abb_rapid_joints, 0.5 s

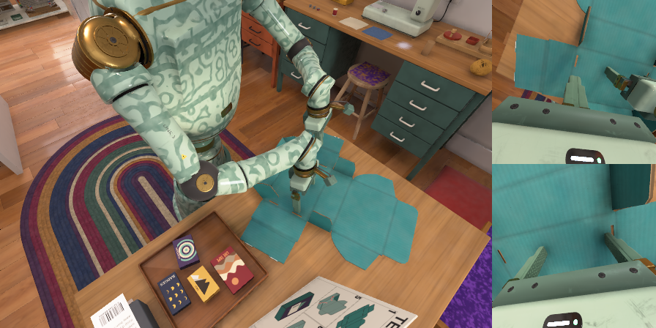R joints 47 12 -70 80 64 -99 92, 461 -42 16, 19 0 -98, 0 -100 0, 110. L joints 40 26 -57 109 74 -121 101, 431 114 101, 24 0 -97, 0 -100 0, 0. Torso joints 391. Base. Camera 523 -515 746, -31 52 -79, 86 51 0
T_ROB_R: MoveAbsJ [46.8,12.4,-70.1,80.3,64.3,-98.8,91.5], vmax, fine, tool0;
T_ROB_R: g_MoveTo 110.0;
T_ROB_L: MoveAbsJ [40.1,25.8,-56.9,108.7,73.8,-121.2,101.4], vmax, fine, tool0;
T_ROB_L: g_MoveTo 0.0;
Set_torso [390.9];
Set_base [0.0,0.0,0.0];

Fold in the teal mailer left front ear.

T_ROB_R: MoveAbsJ [46.3,12.4,-70.3,79.0,63.0,-96.0,89.8], vmax, fine, tool0;
T_ROB_R: g_MoveTo 109.9;
T_ROB_L: MoveAbsJ [34.7,28.0,-59.6,113.4,61.1,-114.3,100.6], vmax, fine, tool0;
T_ROB_L: g_MoveTo 40.0;
Set_base [-0.1,-0.1,0.0];
